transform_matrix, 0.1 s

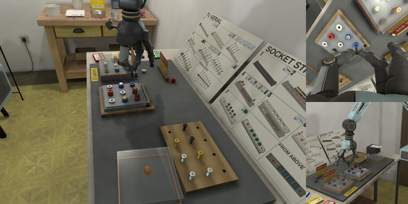R 500 419 135, 3 4 -100, 64 76 5, 9, tips 0 -17 176, 30 95 176, 0 15 178, -30 95 176. Camera 434 -233 483, 19 77 -61, 98 -18 7
matrix: -0.764 0.644 0.029 0.500 0.645 0.763 0.044 0.419 0.006 0.052 -0.999 0.135; gripper: 0.009; thumb: 0.000 -0.017 0.176; index: 0.030 0.095 0.176; middle: 0.000 0.015 0.178; ring: -0.030 0.095 0.176

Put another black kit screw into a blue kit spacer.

matrix: -0.764 0.644 0.029 0.501 0.645 0.763 0.044 0.418 0.006 0.052 -0.999 0.130; gripper: 0.000; thumb: 0.000 -0.010 0.173; middle: 0.000 0.004 0.174
